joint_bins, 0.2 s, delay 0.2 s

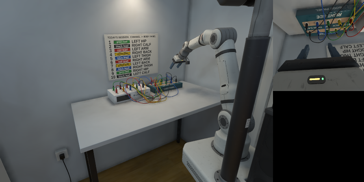R joints 8 19 84 20 39 -31, 736 -46 207, 64 13 -76, -20 98 0, 66. Torso joints 271. Base. Camera -399 573 427, 92 -22 -32, -24 -97 -4

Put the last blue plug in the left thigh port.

133 113 143 131 128 123 255 128 128 128 128
